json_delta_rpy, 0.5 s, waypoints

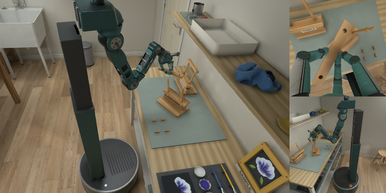R 503 50 273, 32 -24 -92, -82 -56 -14, 15, tips 0 -35 152, 5 3 154, -5 3 153. Base. Camera -144 -913 1035, 33 68 -66, 92 -39 6

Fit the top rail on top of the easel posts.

{"arm": {"position": {"x": -18.7, "y": -91.6, "z": -2.2}, "rotation": {"roll": 1.4, "pitch": -1.7, "yaw": -16.1}, "grip": 0.24, "thumb": {"thumb_x": 0.0, "thumb_y": 26.6, "thumb_z": -10.8}, "index": {"index_x": -35.8, "index_y": -20.9, "index_z": -33.1}, "middle": {"middle_x": 33.8, "middle_y": -19.9, "middle_z": -31.0}}}
